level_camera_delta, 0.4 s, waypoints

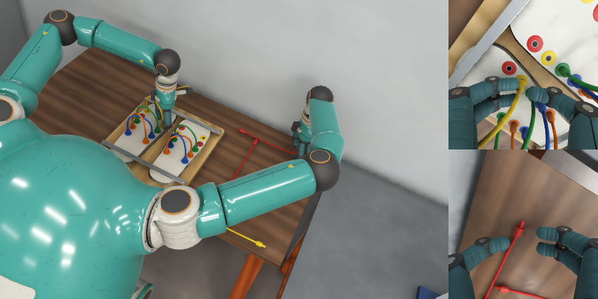R 382 945 810, 1 100 -2, 5 -2 -100, 32, tips 0 -25 130, 12 24 131, -12 24 131. L -50 919 859, -1 100 0, 30 0 -96, 11, tips 0 15 129, 12 -13 131, -12 -14 130. Base. Camera 1752, 12 76 64, 99 -15 0

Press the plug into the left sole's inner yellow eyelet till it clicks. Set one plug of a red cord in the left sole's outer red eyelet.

R506523505500502500486t500507500i500492500m500492500 L498499504511500503489t500493500i500508500m500508500 B500500500
